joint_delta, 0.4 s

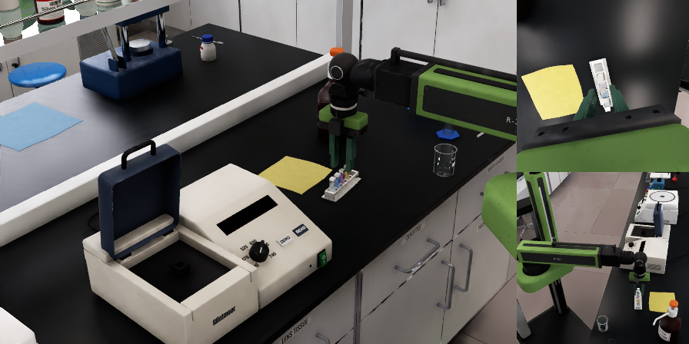R joints -40 76 0 -90 86, 509 380 872, 0 0 -100, -73 -69 0, 31. Torso joints 628. Camera -1068 906 1813, 85 -17 -50, -21 -98 -3

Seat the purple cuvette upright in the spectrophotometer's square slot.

R501499500500499500 T477
